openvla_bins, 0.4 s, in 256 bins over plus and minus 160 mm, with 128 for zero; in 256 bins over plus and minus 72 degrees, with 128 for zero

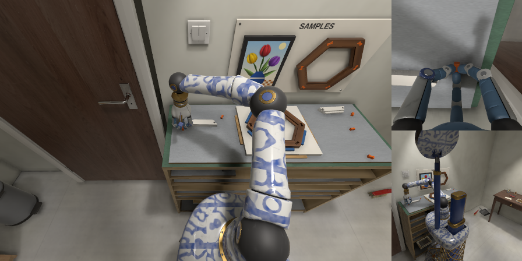R -64 -23 825, 0 62 78, -88 -37 29, 4, tips 0 -11 146, 9 5 146, -8 4 146. Base. Head 0 52. Camera 662, 0 -62 -78

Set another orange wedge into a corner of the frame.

148 101 93 129 128 128 0 128 126 129 131 129 130 125 130 130 128 128 128 128 128
